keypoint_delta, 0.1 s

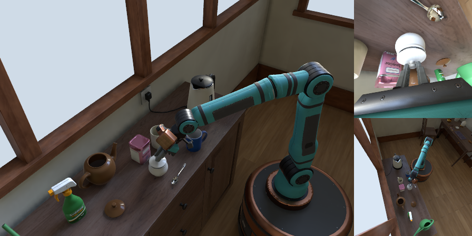R -100 1022 911, -56 82 -12, 21 0 -98, 18. Camera 1125, -1 66 75, 100 1 0

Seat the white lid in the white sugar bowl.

R500507500504499481496499517
